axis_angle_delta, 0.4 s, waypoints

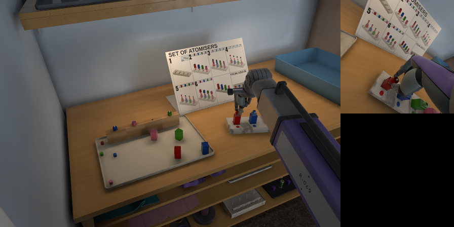R 616 -404 894, 0 0 -100, 76 -64 0, 1, tips 11 34 123, 18 61 122, 5 38 89, -9 33 81, -18 34 72. Base. Camera 170 331 1466, 63 -52 -57, -66 -75 -5

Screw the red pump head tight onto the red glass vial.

position: 0.0 0.0 0.0; gripper: 0.6; thumb: 0.5 -0.3 -0.1; index: -0.3 0.6 0.0; middle: 0.0 0.0 0.0; ring: 0.0 0.0 0.0; little: 0.0 0.0 0.0
base: 0.0 0.0 0.0
